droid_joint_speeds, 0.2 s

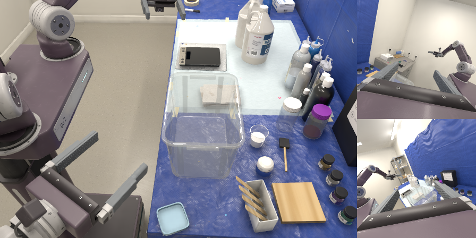R joints 63 43 98 61 107 40, 375 -318 1358, 49 87 -7, 86 -50 -12, 110. L joints 50 51 86 61 110 46, 412 274 1342, 27 -96 -7, -95 -27 15, 110. Torso joints 896. Camera 519 -624 1779, -6 69 -72, 100 6 -2

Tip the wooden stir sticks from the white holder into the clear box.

[0.00, 0.01, 0.00, 0.00, -0.01, 0.00, 0.00, 0.00, 0.01, 0.00, 0.00, -0.01, 0.00, 0.00, 0.000]
